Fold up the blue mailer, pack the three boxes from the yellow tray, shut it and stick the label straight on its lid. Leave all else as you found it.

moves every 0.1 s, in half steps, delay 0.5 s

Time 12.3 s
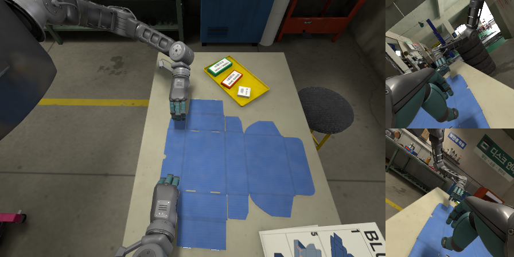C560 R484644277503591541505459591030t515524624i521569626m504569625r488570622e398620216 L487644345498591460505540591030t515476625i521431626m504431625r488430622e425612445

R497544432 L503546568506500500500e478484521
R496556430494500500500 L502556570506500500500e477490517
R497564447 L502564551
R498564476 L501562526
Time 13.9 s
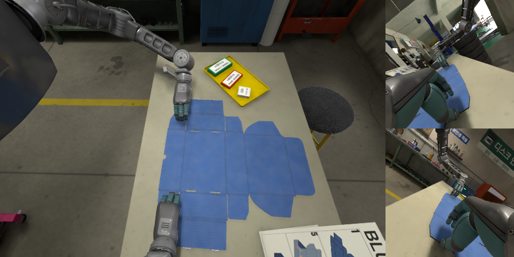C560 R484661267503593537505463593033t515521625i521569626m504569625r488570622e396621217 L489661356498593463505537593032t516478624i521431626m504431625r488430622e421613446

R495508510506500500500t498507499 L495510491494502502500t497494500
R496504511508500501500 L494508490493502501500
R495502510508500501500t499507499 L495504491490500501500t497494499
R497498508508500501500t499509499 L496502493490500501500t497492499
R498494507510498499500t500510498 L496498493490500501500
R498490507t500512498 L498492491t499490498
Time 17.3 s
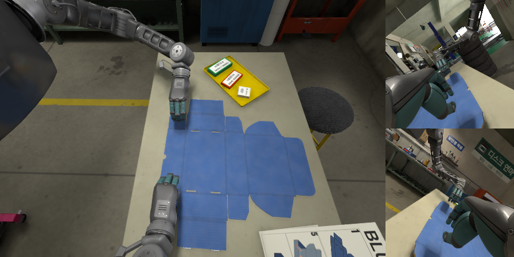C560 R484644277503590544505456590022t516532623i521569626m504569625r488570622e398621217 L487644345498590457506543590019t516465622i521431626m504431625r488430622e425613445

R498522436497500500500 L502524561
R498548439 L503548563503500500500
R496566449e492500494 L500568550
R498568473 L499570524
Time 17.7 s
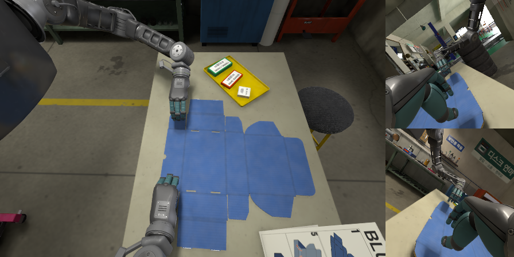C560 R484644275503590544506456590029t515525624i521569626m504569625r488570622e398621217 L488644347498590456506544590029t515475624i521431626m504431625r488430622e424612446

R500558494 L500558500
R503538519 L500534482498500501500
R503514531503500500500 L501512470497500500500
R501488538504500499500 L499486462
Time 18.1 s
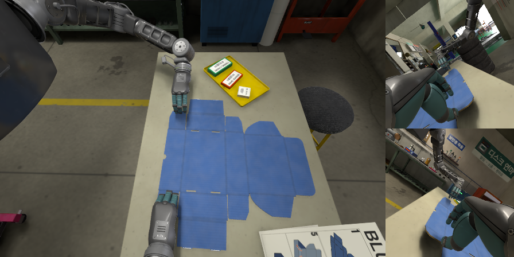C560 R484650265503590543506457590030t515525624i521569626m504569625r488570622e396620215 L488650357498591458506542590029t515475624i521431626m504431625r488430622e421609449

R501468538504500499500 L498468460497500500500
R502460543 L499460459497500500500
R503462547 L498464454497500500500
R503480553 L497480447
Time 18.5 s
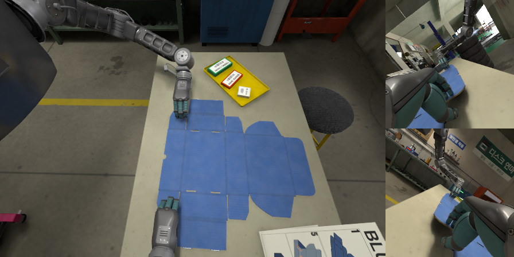C560 R483660265503590543505457590030t515525624i521569626m504569625r488570622e396621216 L488660357497590457505543590029t515475624i521431626m504431625r488430622e419614446

R503498556 L497498444
R502514551 L498514452
R500520537501500502500 L499518464
R500516521 L499514480
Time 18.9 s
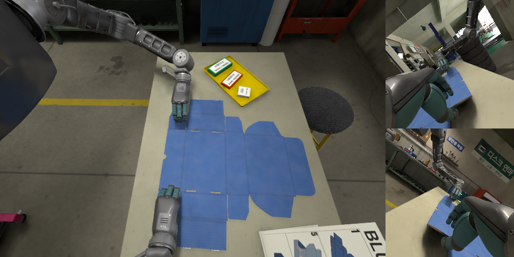C560 R484654274503589545505455589030t515524625i521569626m504569625r488570622e397622218 L488654348497589455506545589030t515476624i521431626m504431625r488430622e422615444

Rt500501500 L498510491
hold
hold
Lt499501501
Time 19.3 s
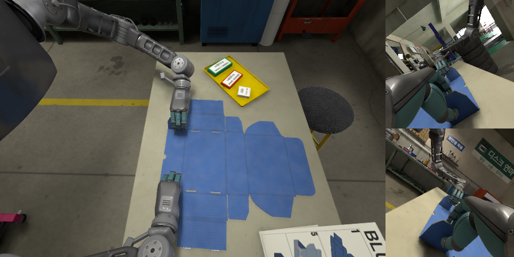C560 R485654283503589545505455589031t515524624i521569626m504569625r488570622e398624221 L487654339497589455506545589030t515476624i521431626m504431625r488430622e424618440

hold
R494502502t500499500 L495502504t499502501
R487502509500502500500 L489502509e495490512
R472502519t500498500 L477502517500502500500
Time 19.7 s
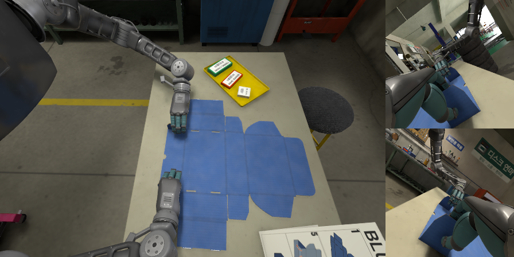C560 R485655285503589545506455589029t515525624i521569626m504569625r488570622e399625223 L487655337497589455506545589028t515474624i521431626m504431625r488430622e425620438

R455504530500504500500 L464502528500504500500t501502500
R440504538500506500500t502500500 L452502536498506501500
R431502543501508502500e440512482 L447500540498508501500t502500500
R430502544501506502500t503501501 L446500541500508500500
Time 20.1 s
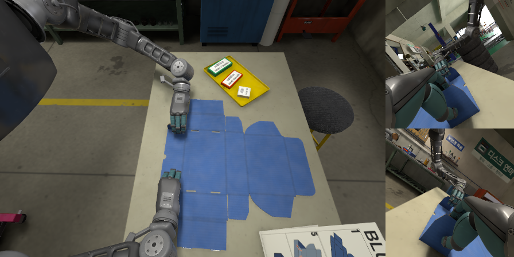C560 R484655285503589545506455589029t514525624i521569626m504569625r488570622e398625222 L487655338498589455506545589029t514475625i521431626m504431625r488430622e424619439

R433500544502506499500t503501501 L447500540500508500500t502499500
R435500544502506499500t504502500 L449500538500508500500
R437502543501508502500 L451500539500508500500t502498500
R448502534501506502500 L459500532501506502500t501497499
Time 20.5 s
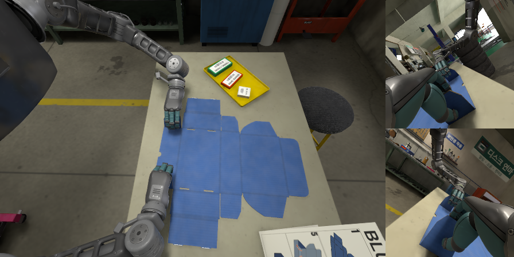C560 R476655291505589545509455589031t513523624i521569626m504569625r488570622e391627221 L480655343496589455508546589031t514477625i521431626m504431625r488430622e421616444

R463500524t502502500 L471500522501504502500
R479500515t502502500 L483500511
Rt501502500
Lt500497500
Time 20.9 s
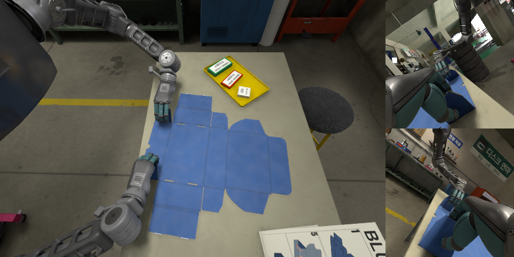C560 R461655300507589545514455588031t515523625i521569626m504569625r488570622e377629218 L468655353494589455514546588032t515478625i521431626m504431625r488430622e411608452

hold
R500500500
Rt500502499
R500500500500502500500 Lt499498499
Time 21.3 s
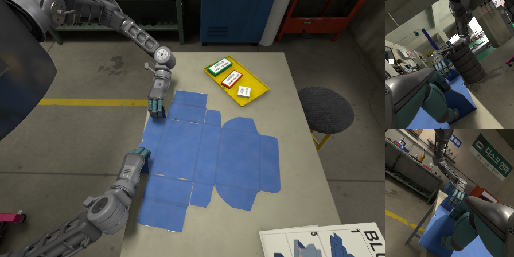C560 R456655304508589545515454588030t516524625i521569626m504569625r488570622e373629218 L464655356493589455515545588031t516477624i521431626m504431625r488430622e409605455

R502500506t499502499 L499498493
R505496515 L497496479e512504495
R508498525t499502500 L498496460500502500500t499497500e519512489
R510504533 L499498446
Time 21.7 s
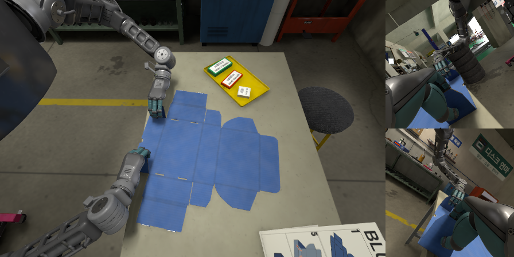C560 R456655304508589545515454588030t516524625i521569626m504569625r488570622e373629218 L464655356492589456515545588030t516476625i521431626m504431625r488430622e409605455

R510514533 L497506444
R505522530t500509499 L494520450t501490499
R504528523t499509499i500498499m500498499r500499499 L494528468t501489498
R501524517t500513498i500494498m500496498r500498499 L497522490
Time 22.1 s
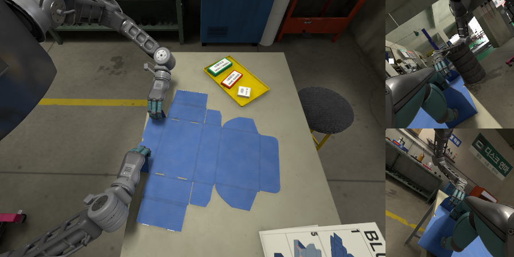C560 R456655306508589545516455588031t516523624i521569626m504569625r488570622e374630218 L464655353492589456515545588031t515477624i521431626m504431625r488430622e409606455

R499510508t500501500i500499500m500500499r500499500 L499512498
Rm500501500 Lt501500500
R500504497500502500500i500502501r500501500 Lt500502501
Rt500496501i500501500 Lt500504501
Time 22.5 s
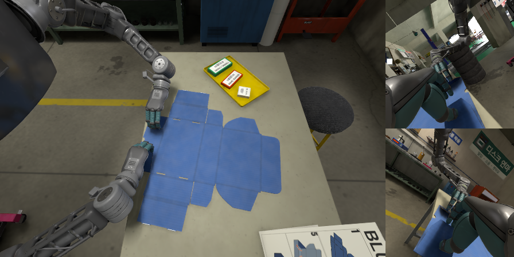C560 R458658311508590544516456588031t515523624i521570625m504569626r488570622e377632222 L463658342492589456516545588027t515473624i521431626m504430625r488430622e413612449

Rt499495501 Lt500505501
R499500498 L500500500t500506501
R499482496t498494501 L502486506t500507502
R501462489 L507466515500502500500t500508502
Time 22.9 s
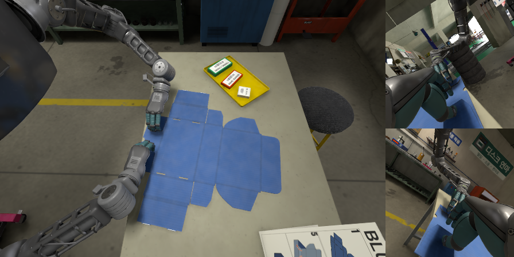C560 R458659312508589545516455588026t516528624i521569625m504569625r488569622e377632223 L463659342492589456516545588024t515470623i521431626m504430625r488430622e413613448

R503444479500502500500t499496501 L513448528
R501440467 L517440538499504498500t500503500
R496446449t500501500 L517446554t500501500
R497460432t501503499 L520458564t500498500
R511478417497500500500 L538476573501500502500e501462523
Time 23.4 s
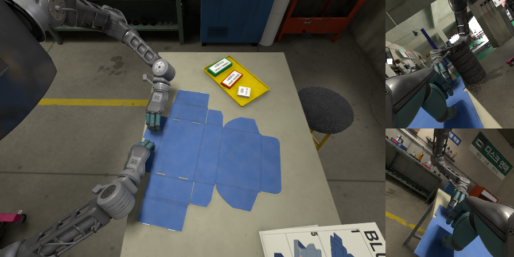C560 R458657312508589545516455588030t515524624i521569625m504569625r488570621e377632222 L463657343492589456516545588029t515475624i521431626m504430625r488430622e414611450

R529492407496500501500 L558490577504500502500
R542500401496500501500t500501500 L572498581506500500500
R543508400496500501500 L575506578504500499500
R542520401 L572520578
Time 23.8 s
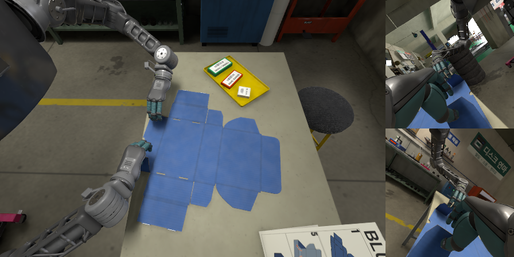C560 R458647306509589544517455588033t514521625i521569625m504569625r488570621e376629218 L466647350492589456518545587033t515479625i521430626m504430625r488430622e414606453

R540532403 L572532575
R542538404 L572538575
R542540407 L572540575e540518473
R540540414 L567540569
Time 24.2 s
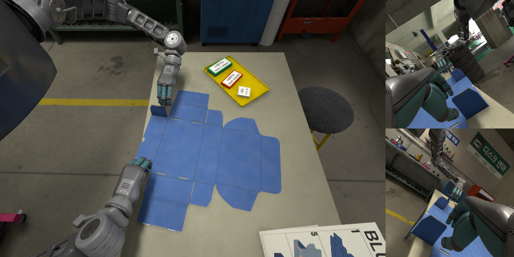C560 R462645288508590543517457588030t515524624i521569625m504569625r488570621e375624211 L476644365491590457517544588031t515476625i521431626m504430625r488430622e415600456

R534540429 L558542559
R522544461 L536544533
R509542489 L514542507
R502530514 L498530488
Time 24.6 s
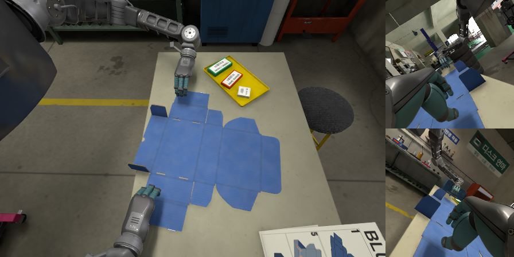C560 R470650268508590542517457589030t515524624i521569625m504569625r488570621e378621209 L491650380491590458518543588031t515476625i521431626m504430625r488430622e421604452

R503514521 L494516481502498499500
R504504523 L495508478t499501500
R501504520t500498500 L493506477
R500502518 L493506480
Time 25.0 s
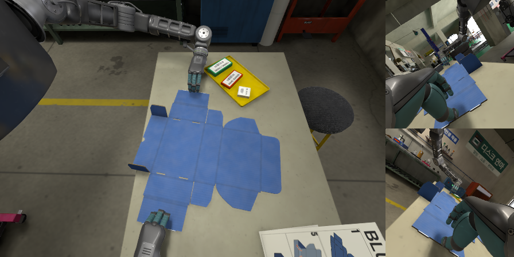C560 R477659254508590542517457589030t515524624i521569625m504569625r488570621e384621211 L503659391491590458518543588031t515476625i521431626m504430625r488430622e430609445

R500502518 L493504480t498498499
R499496514t499504500 L493500485
R498492510504500499500t499506500 L494494487t498493499
R498484507t499509499 L495486491496500501500t499490499
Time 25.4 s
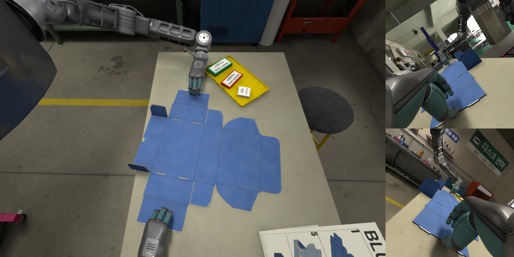C560 R478662257508591541517458589030t516524624i521569625m504569625r488570621e384622212 L503661389492591458517542589030t516476625i521431626m504430625r488430622e429610445

R501476507504500499500t500512499 L498478491t500487499
R502470509504500499500t501514498 L498472491496502501500t501485498
R500468513t501516498 L498468488t501483498
R501464517t501518498 L497464481t501482497
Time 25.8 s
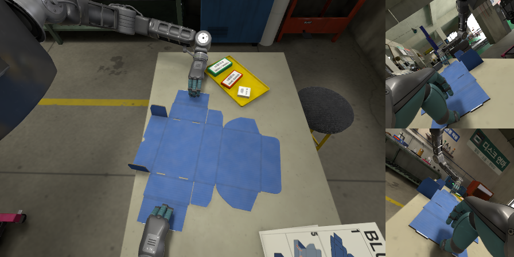C560 R478661259508591540517459589037t515517625i521569625m504569625r488570621e385622212 L502660387492591459517541589038t515484625i521431626m504430625r488430622e429610445

R502464524t501519497 L496464477t501480497e498488510
R505462530t502520497e509494495 L493464470t502479496e499488508
R504466536t502521496 L493466464496500501500t502478496
R506474537t502522496 L492474462t502478496
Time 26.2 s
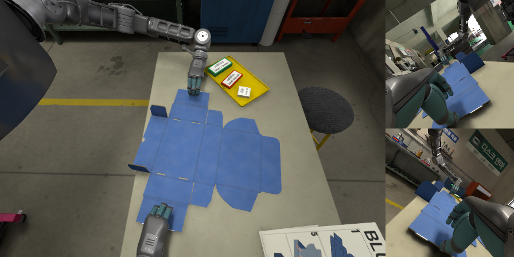C560 R478656259509590542518457589039t514516625i521569625m504569625r488570621e384622211 L502656386492591458517542589038t514484625i521431626m504430625r488430622e429608446

R503486534t502521495 L491486465t501479496
R498498525 L489498475t500484496
Rt500506498 Lt499494498
Rt499496502 Lt499502501
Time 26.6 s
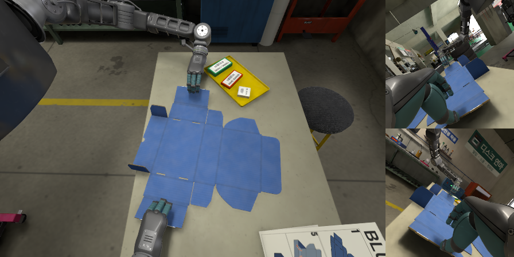C560 R478650262509590542518457589037t514517625i521569625m504569625r488570621e385620210 L502649384492591459517542589036t514482625i521431626m504430625r488430622e429606448

Rt499488503 Lt499511503
Rt499486503 Lt499514504
Rt499490502 Lt500512503
R500498500 L501498502t500507501
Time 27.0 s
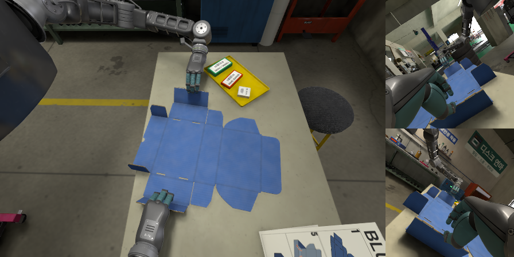C560 R480645267509590542517457588015t516539621i521569625m504569625r488570621e387620211 L501645378492590458517543589014t516460621i521431626m504430625r488430622e429606448

R501486492498500501500 L505486506502500499500
R510476487t500499500 L515476508
R537478485497500500500 L538478499503500500500
R567492490 L564494485503500500500
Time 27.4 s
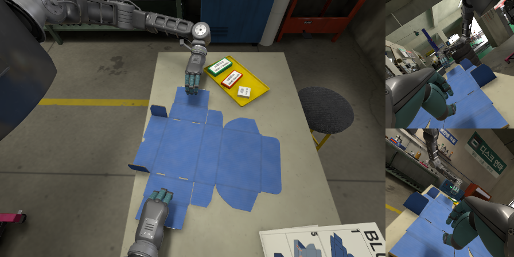C560 R479645267509590543517456588026t515528623i521569625m504569625r488570621e387620211 L500645378491590457517544588025t515471624i521431626m504430625r488430622e428606448

R591512496497500500500 L585514470
R598528501 L589530463502500499500
R592544509496500501500 L581546460504500499500
R580554511494502500500 L570554462507498499500
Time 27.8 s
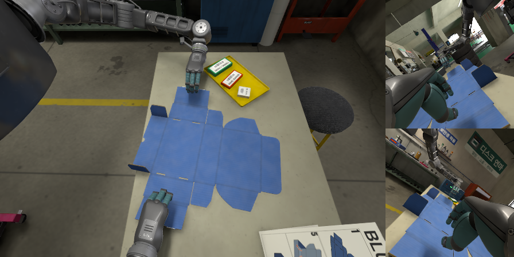C560 R480642266508590542518457589029t515525624i521569625m504569625r488570621e389619211 L502642379492590458517543589029t515475624i521431626m504430625r488430622e431606447

R560556515493502501500 L548556467507498499500
R537552513493502501500 L528550474506500498500
R516532510 L510532487
hold
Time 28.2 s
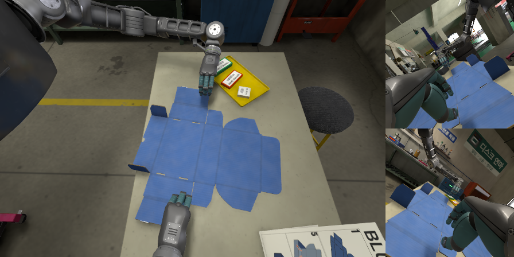C560 R498646265508591541517458589030t515524624i521569625m504569625r488570621e407617219 L518646373492591459518542589030t515475624i521431626m504430625r488430622e446610432

hold
hold
hold
R500512503 L500514497
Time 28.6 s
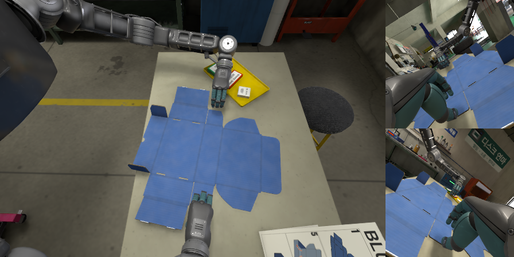C560 R508655267507592538518462591030t515524624i521569625m504569625r488570621e415615226 L527655367492592462518538591030t515475624i521431626m504430625r488430622e452611423

R499526508 L499526493
R500532516 L495532485
R503528519 L494526481
R504516520 L496516480
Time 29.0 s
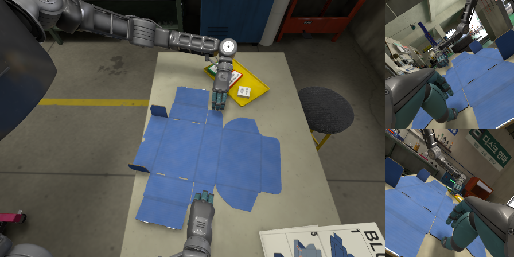C560 R509656268507593537518462591030t515524624i521569625m504569625r488570621e416615226 L527656366493593463518538591030t515475624i521431626m504430625r488430622e452611423

R504506520 L497508479
R501504520 L493506477t500502501
R500504518 L492506478e500500500
R497500515504500499500t500499501 L493504485496500501500t499501501
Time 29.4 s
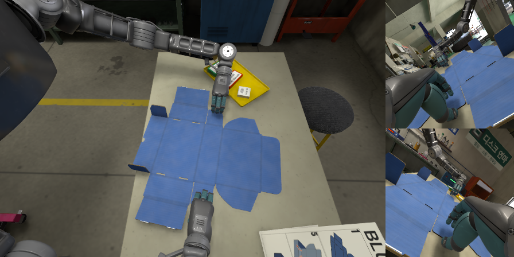C560 R509662270507593537518462591030t515524624i521569625m504569625r488570621e416616229 L526661364493593463518538591029t515475624i521431626m504430625r488430622e452613420

R496498511509500498500 L492502488491500502500
R495494507510500499500t500504500 L494496492490500503500t499497500
R495488504510498499500t500506499 L495490494490500503500t500495500
R498480504t501508499 L498482494t501493499
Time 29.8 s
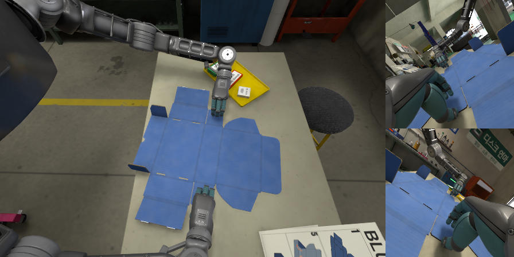C560 R510661273507593536518463591032t515522624i521569625m504569625r488570621e417616230 L526661361493593464518537591032t515478625i521431626m504430625r488430622e452613420

R500474506506500498500t501510499 L498474494494500500500t501491499
R502470509504500499500t502511499 L498470491t502489498
R502468512e501494492 L498470488496502501500t502488498
R501464517t502513498e503492492 L496466483t502487498
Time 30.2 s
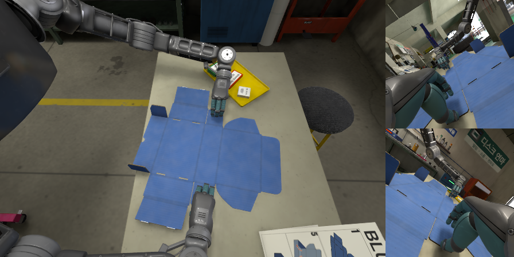C560 R510660274508591541518459589036t514518625i521569625m504569625r488570621e417617231 L526660360492591460517541589036t514482625i521431626m504430625r488430622e452613420

R503464521t502514498 L496464477t502486497
R503464529t501514497 L493462470t502485497
R504466536t501514497 L493466464t502484497
R503470537t501514497 L492472462t502485497
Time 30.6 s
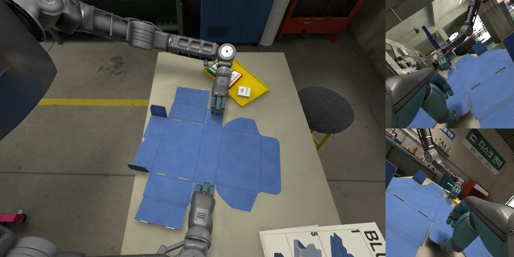C560 R510656275509590542518457588036t514519625i521569625m504569625r488570621e416617230 L526655359493590458517543589036t514482625i521431626m504430625r488430622e451613421

R503480534 L491482465
R500492521 L492494478t500494499
Rt500501500 L494498490t500499501
Rt499494502 Lt500503501
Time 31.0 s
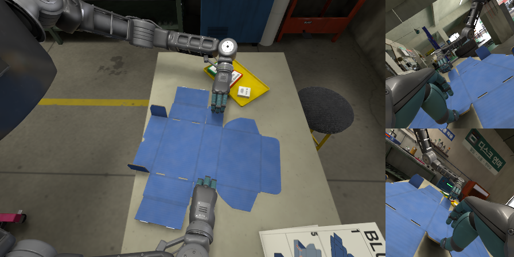C560 R511648278509590542518457588032t515522625i521569625m504569625r488570621e417615228 L525648356492590458517543589032t515478624i521431626m504430625r488430622e452612422

Rt499491502 Lt500505502
Rt499491502 Lt500507502
Lt500508502
Lt500508502
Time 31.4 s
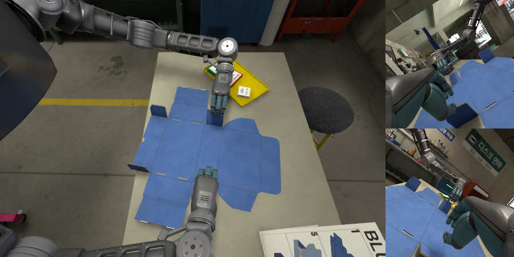C560 R511644283508590543517457588020t516535622i521569625m504569625r488570621e418615230 L524644351492590457518543588019t516465622i521431626m504430625r488430622e452612421

Lt500508501
Lt500506501
R499500496 L497506497500500500500t500505500
R496498483 L501504510t500502500
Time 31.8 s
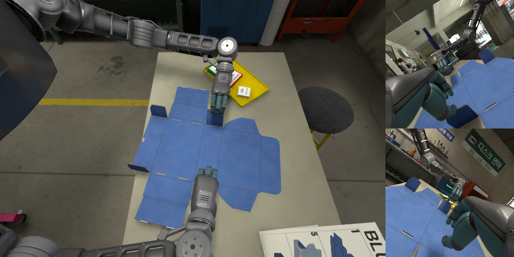C560 R512644284509590543517456588029t515525624i521569625m504569625r488570621e418615230 L524643351492590457518544588024t515470624i521431626m504430625r488430622e452612422

R490498464497500500500 L503504529502500499500
R486516444 L509518550t500498500
R485540436498502501500 L512538566503500500500t500497500
R487564445498502501500 L509562560
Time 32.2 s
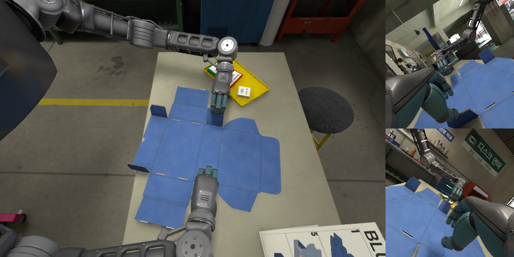C560 R511644284509590543517456588030t515525625i521569625m504569625r488570621e418615230 L524643351492590457518543588032t515478625i521431626m504430625r488430622e452612422

R492574460 L505574540
R498566488 L502566509
R503546513502500499500 L498546486498500501500
R509514532503500500500 L497514469497500500500
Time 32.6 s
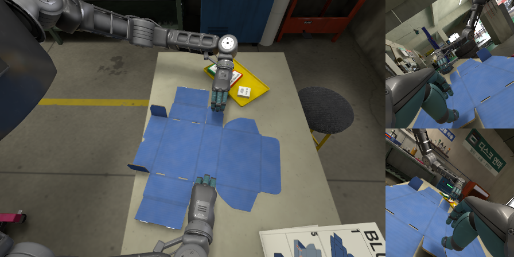C560 R509647274509590542518457589030t515525625i521569625m504569625r488570621e415615227 L526647360492591458518543589032t515478625i521431626m504430625r488430622e452611423

R510492539504500499500 L493492461497500500500
R509468542 L493466458497500500500e497500505
R508456543503500500500 L492454457497500500500e499496508
R509452550 L491454452497500500500
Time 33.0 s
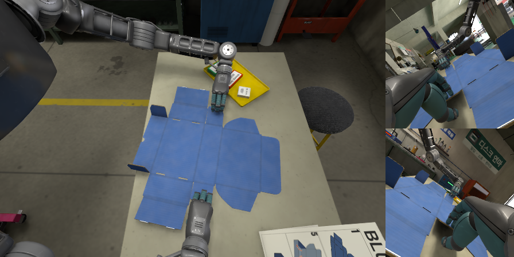C560 R508660270509590542518457588030t515525625i521569625m504569625r488570621e415617229 L526660363491590458518543589030t515476625i521431626m504430625r488430622e452613420

R511460556e512494508 L489462444
R511478562 L488480437t500499500
R512496563 L488494434
R510516565502500499500t501501499 L490516435
